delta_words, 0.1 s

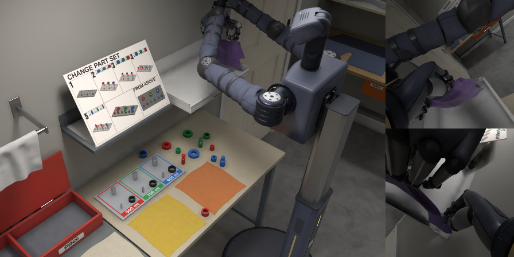R 129 911 1931, -2 96 28, -63 21 -75, 0, tips 15 32 124, 21 45 124, 4 44 124, -12 47 121, -28 49 109. L 239 879 1837, 9 98 19, -63 21 -75, 0, tips 15 -49 122, 23 -55 126, 4 -43 123, -12 -47 122, -28 -49 109. Base. Camera 1431, 3 62 79, 100 -4 0

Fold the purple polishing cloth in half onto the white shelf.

R left 3 down 20 away 1t501516495i499492497m500498499r500500500l501500500 L left 3 down 20 away 1t506468480i496523488m501507495l500500500 B500500500
